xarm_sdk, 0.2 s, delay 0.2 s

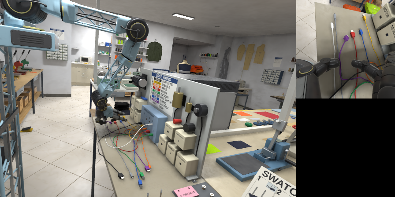R 501 182 68, 36 50 -79, 93 -21 30, 30, tips 0 -28 158, 30 122 159, 0 26 160, -30 125 157. Base. Camera 230 -982 565, 43 87 -24, 90 -41 11
arm.set_servo_cartesian([500.6, 182.0, 67.8, 159.5, -32.6, 88.4])
arm.set_gripper_position(170)
arm.move_thumb(0.0, -27.9, 157.8)
arm.move_index(30.3, 122.4, 159.1)
arm.move_middle(0.0, 25.9, 160.1)
arm.move_ring(-30.3, 124.6, 156.8)
base.move(0.0, 0.0, 0.0)

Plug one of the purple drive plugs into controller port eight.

arm.set_servo_cartesian([503.7, 193.4, 80.1, 167.1, -35.3, 84.8])
arm.set_gripper_position(168)
arm.move_index(30.3, 125.6, 155.9)
arm.move_middle(0.0, 26.0, 159.9)
arm.move_ring(-30.3, 124.5, 156.8)
